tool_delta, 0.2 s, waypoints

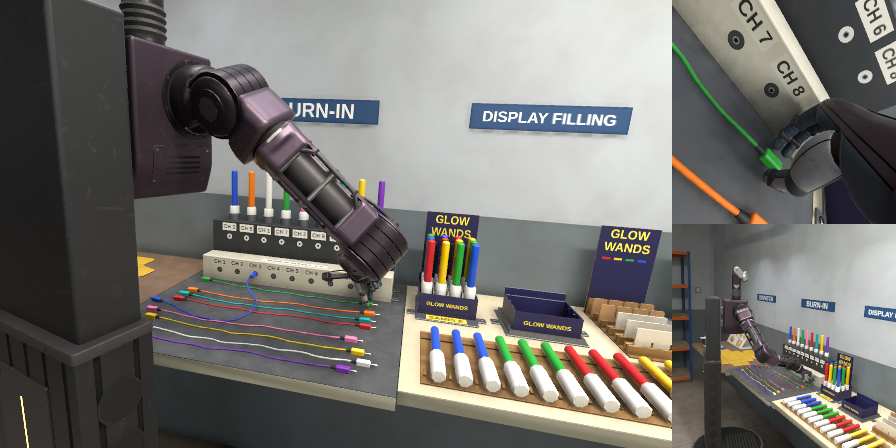R 105 400 938, 27 95 14, 16 -19 97, 20, tips 12 23 105, 20 56 105, 5 56 105, -8 34 56, -18 33 50. Base. Camera 421, 1 20 98, 100 -5 0

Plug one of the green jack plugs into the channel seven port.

R503499506500500500501t500500500i500500500m500501500r500500500l500500500 B500500500
